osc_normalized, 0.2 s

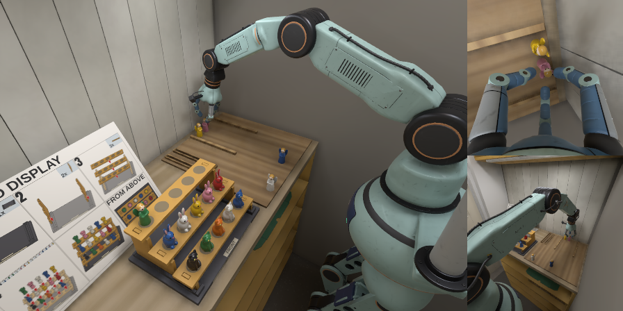R 710 -139 88, 26 -1 -97, 70 -69 19, 34, tips 0 -25 147, 21 12 146, -22 13 147. Base. Camera 118 630 643, 40 -67 -62, -86 -51 0

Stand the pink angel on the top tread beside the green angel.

[0.050, -0.003, -0.171, 0.000, -0.001, -0.014, 0.52, 0.000, 0.000, 0.000, 0.000, 0.000, 0.000, 0.000, 0.000, 0.000, 0.000, 0.000, 0.000]
